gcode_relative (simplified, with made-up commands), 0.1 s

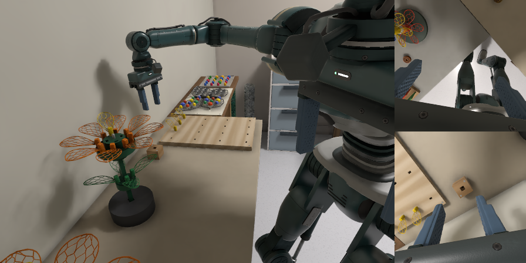R 444 -442 210, -3 3 -100, 79 62 -1, 47. L 312 236 345, 0 0 -100, -1 -100 0, 110. Base. Camera 512 404 518, -23 -86 -46, -95 30 -9

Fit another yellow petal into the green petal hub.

T1 G91 G1 X-12.4 Y-19.4 Z-15.8 A0.2 B0.1 C3.2 S47.4
